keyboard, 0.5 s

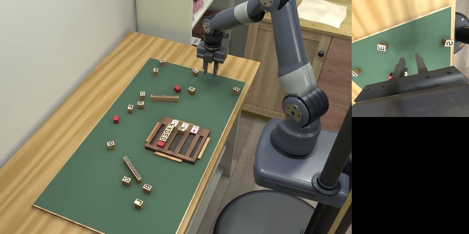R 147 995 1285, 0 100 0, 92 0 -40, 30. Base. Camera 1079, 0 70 72, 100 -1 0

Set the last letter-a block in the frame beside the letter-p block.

> a48 f7 s30 e10 z5
